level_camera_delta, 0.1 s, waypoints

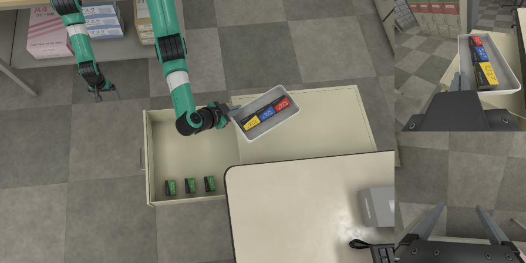R -411 1177 570, 0 100 0, -100 0 -9, 80. L 140 912 398, 69 58 43, 53 0 -85, 3. Base. Camera 1670, -1 94 33, 100 1 0

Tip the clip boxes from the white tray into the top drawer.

R500501503500500500500 L500500502501500500498 B500500500
